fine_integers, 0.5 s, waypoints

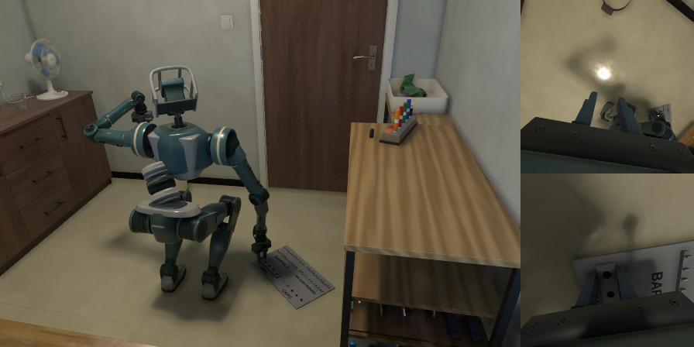R 195 -314 26, 1 1 -100, 79 -61 0, 31. L 302 381 737, 8 3 -100, 34 -94 0, 36. Base. Camera -1475 -880 1486, 85 28 -45, 29 -96 -5
19486,-31428,2593,-28126,-13865,-169,3101,30172,38117,73728,-30797,-5430,-1343,3621,0,0,0

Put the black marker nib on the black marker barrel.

19356,-31781,2725,-27743,-14635,-128,0,30144,38047,73680,-30801,-5430,-1346,3621,0,-8,-2
